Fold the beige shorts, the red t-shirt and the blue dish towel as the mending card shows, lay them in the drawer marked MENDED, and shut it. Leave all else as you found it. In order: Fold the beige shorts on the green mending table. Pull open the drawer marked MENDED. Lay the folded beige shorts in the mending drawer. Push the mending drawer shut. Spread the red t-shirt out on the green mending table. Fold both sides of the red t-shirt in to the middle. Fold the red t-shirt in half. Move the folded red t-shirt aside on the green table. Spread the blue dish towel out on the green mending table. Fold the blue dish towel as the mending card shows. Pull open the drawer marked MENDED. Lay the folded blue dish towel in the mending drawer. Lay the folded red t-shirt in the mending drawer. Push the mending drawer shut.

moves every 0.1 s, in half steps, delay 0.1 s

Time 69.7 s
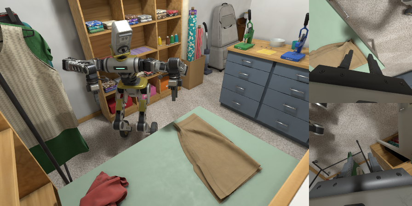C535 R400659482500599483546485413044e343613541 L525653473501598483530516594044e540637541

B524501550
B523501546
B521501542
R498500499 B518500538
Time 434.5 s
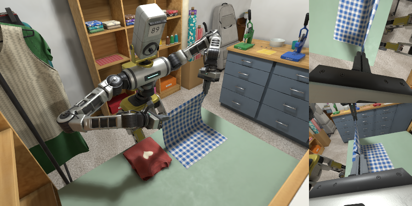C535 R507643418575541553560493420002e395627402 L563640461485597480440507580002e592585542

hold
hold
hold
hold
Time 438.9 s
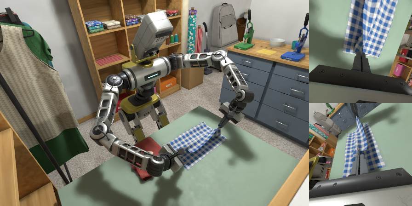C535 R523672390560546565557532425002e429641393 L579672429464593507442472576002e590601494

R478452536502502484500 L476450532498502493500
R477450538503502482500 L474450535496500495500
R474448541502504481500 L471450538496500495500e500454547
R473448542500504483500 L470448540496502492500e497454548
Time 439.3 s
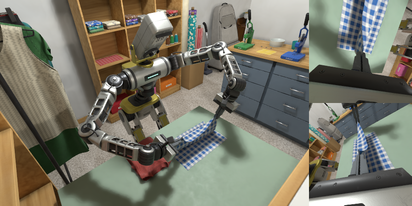C535 R519662397568537564559525423002e417638394 L574661436469595504441477577002e591592503

R469446544500502483500 L468446543496502492500e497460550
R467446548503502482500 L467446548498502493500
R464446551503502482500 L464446551498500493500
R464448548502502484500 L467450548498500493500
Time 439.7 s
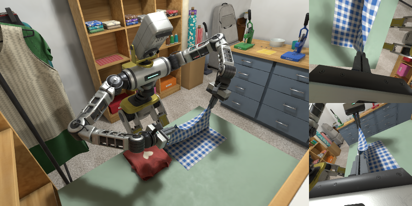C535 R511649408574526562559518421002e401634400 L566648446475597502441484579002e590581517

R477466530501502488500 L478468529
L493490510
L500500500
R500502500
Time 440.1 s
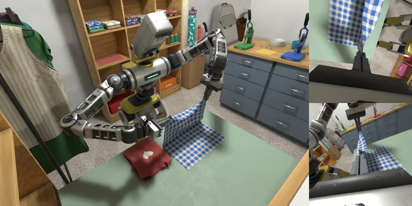C535 R507643414577520561559514421002e397633402 L562643451478597501440486579002e590580521

hold
hold
hold
hold
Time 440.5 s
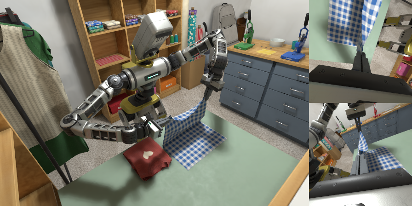C535 R507643414576520561560514421002e396633402 L562643452478597501440486579002e590580521

hold
hold
hold
hold
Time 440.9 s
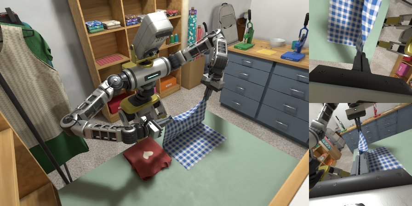C535 R507643414576520561560514421002e397633402 L562643452478597501440486579002e590580521

R489504512497500498500 L488506516497500498500
R479510522495500496500 L476510532495500496500
R478512523495500496500 L475510536495500496500e500496533
R484512515495500496500 L481512528495500496500e498496526
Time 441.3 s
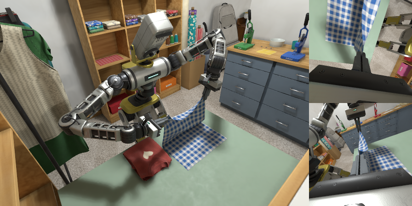C535 R504645417577521561560512421002e393631404 L559644456479598499440488579002e590579526

R488514509495498496500 L488514516495500496500
R493514502494500498500 L493514510495500496500
R500514493498500503500 L501514498499500502500
R508514486501500508500 L510516487504500505500
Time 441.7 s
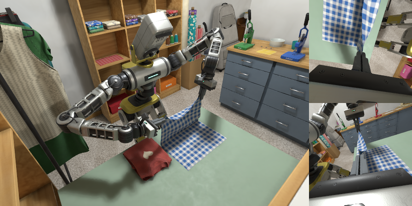C535 R502647418577521560560508420002e391631406 L557647459482598496440492579002e590579528

R518514473503498510500 L518516473507500508500
R524516465503498510500 L525514464507500508500
R530518457503500512500 L530516457505500506500
R533518452503500512500 L533518452505500506500
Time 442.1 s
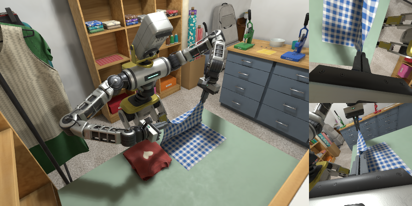C535 R506651412575526562560514421002e398635401 L561650453476597500440485579002e592583520

R533518452502500511500 L533520452505500506500
R532522454502500511500 L532522454505500506500e497516450
R531530456503498512500 L531530456504498508500e496520449
R531536456504498515500 L531538456504498508500
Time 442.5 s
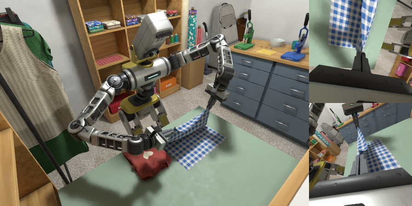C535 R512655403572530562559520422002e407637398 L567654444472596504441480578002e591586512

R531546456502498517500e560504480 L531546456505500506500
R531548456501496518500 L531550456505500506500
R527552458501496518500 L530554460507498508500
R526552462502498517500 L528554463506498509500
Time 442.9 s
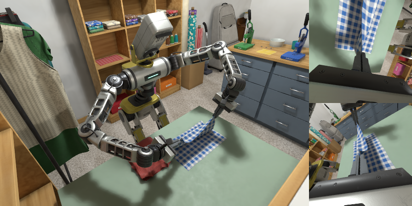C535 R519664394566537565558529424002e420639394 L574663435466594508442473577002e590593500

R522548467502498517500 L524550468506500509500
R520546473502496517500 L520548473507500508500
R519544474504496515500 L519546474510498507500
R517542478504496515500 L517546478510498507500
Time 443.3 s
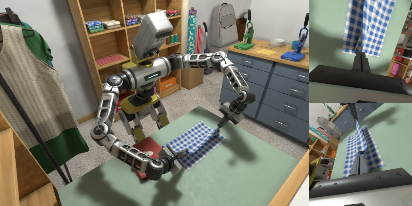C535 R524675386559544568556538427002e437641392 L579676427459590513444464575002e586608486

R513542480504496515500 L514546481508500509500
R510538483504496515500 L512542484507500508500
R506524492 L507526490505500504500
R502508497
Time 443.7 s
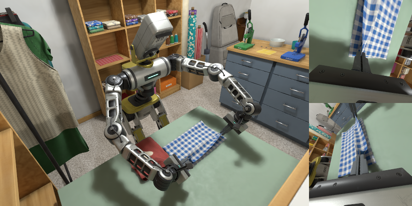C535 R527683382552547571554546429002e448642393 L582684424454587518446457572002e580618478

R498500499499500502500
R500500500
hold
hold
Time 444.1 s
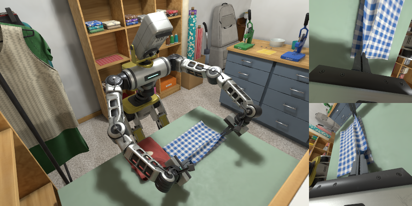C535 R527684382551549571553547429002e450641394 L582685423454587518446456572002e579619477

R497502500500500500510 L498500503500500500510
R497504500500500500516 L498502506500500500516
R496502499
R494500498 L500500503
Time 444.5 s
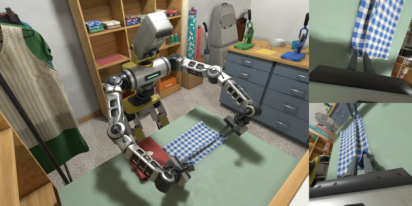C535 R527684382551549571553547429018e450642394 L582685424454587518446456572018e580619478

R490498490494498501500 L504496501495500496500
R488494483487496500503 L508490499489500492503
R485486476484496501500 L514482495484500488500
R482482474484496501500 L516478495484500488500
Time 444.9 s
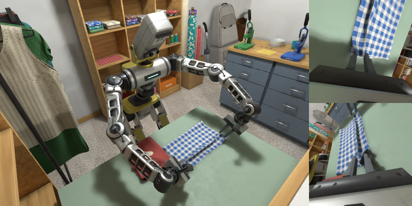C535 R525683379550553569555542428021e448639393 L583684424458590514444462574021e584614483

R484480475484496501500 L516476495486500489500
R489478482483496500500 L512476497486498489500
R494478491480496500500 L507476500486488485500e518452539
R498476499479496502503 L505476504487476480503e520448547
